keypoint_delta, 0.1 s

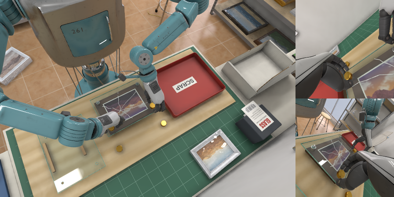R -98 700 221, -1 100 0, 79 1 61, 31, tips 15 24 125, 25 69 126, 6 70 125. L 65 702 322, 1 100 1, -64 0 77, 29, tips 16 -24 124, 24 -69 125, 6 -69 125. Base. Camera 768, 6 89 45, 100 -6 0

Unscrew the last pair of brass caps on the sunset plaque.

R499499501489501517517500483t500498500i500505500m500502501 L501499500518500514481500485t499503500i500498500m500498500 B500500500
